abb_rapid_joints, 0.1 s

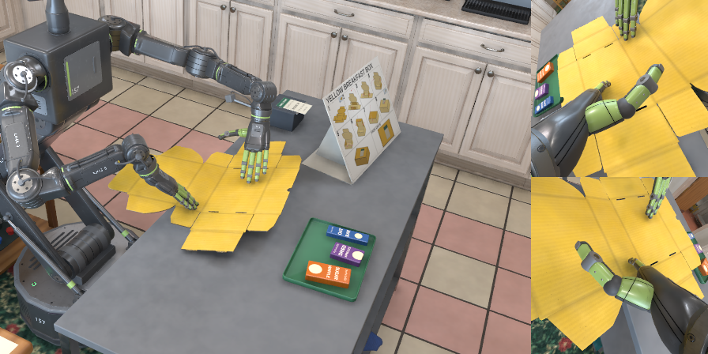R joints 45 39 -45 105 57 -85 5, 469 -160 832, -16 -15 -98, 72 66 -22, 92, tips 116 43 47, 27 144 97, 3 156 99, -18 145 97, -39 125 83. L joints 79 16 -67 43 82 -83 -51, 620 151 878, -8 31 -95, -26 91 32, 90, tips 116 -43 47, 27 -143 97, 5 -154 102, -18 -145 97, -38 -123 85. Torso joints 375. Base. Camera 1254 -1318 1946, -30 76 -58, 90 42 8
T_ROB_R: MoveAbsJ [44.6,38.6,-44.8,105.5,56.8,-84.6,4.8], vmax, fine, tool0;
T_ROB_R: g_MoveTo 91.5;
T_ROB_R: Set_thumb [115.8,43.1,47.3];
T_ROB_R: Set_index [26.8,143.5,96.6];
T_ROB_R: Set_middle [3.1,155.8,99.4];
T_ROB_R: Set_ring [-17.9,144.8,97.2];
T_ROB_R: Set_little [-38.8,124.7,83.4];
T_ROB_L: MoveAbsJ [78.7,16.3,-67.3,43.1,82.1,-83.0,-50.6], vmax, fine, tool0;
T_ROB_L: g_MoveTo 90.3;
T_ROB_L: Set_thumb [115.8,-43.0,47.0];
T_ROB_L: Set_index [26.7,-143.2,96.9];
T_ROB_L: Set_middle [5.0,-153.5,102.4];
T_ROB_L: Set_ring [-18.2,-145.0,97.3];
T_ROB_L: Set_little [-38.1,-123.2,84.7];
Set_torso [374.9];
Set_base [0.0,0.0,0.0];

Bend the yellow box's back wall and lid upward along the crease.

T_ROB_R: MoveAbsJ [44.9,38.4,-45.2,104.7,56.9,-85.6,4.9], vmax, fine, tool0;
T_ROB_R: g_MoveTo 76.0;
T_ROB_R: Set_thumb [115.8,42.8,47.9];
T_ROB_R: Set_index [26.8,143.4,96.8];
T_ROB_R: Set_middle [3.2,145.8,110.3];
T_ROB_R: Set_little [-38.8,125.3,82.4];
T_ROB_L: MoveAbsJ [74.6,17.6,-64.3,41.7,83.2,-77.1,-51.0], vmax, fine, tool0;
T_ROB_L: g_MoveTo 90.5;
T_ROB_L: Set_thumb [115.8,-43.1,47.0];
T_ROB_L: Set_middle [4.0,-155.5,100.4];
T_ROB_L: Set_ring [-18.1,-145.0,97.4];
Set_base [-0.1,-0.1,0.0];
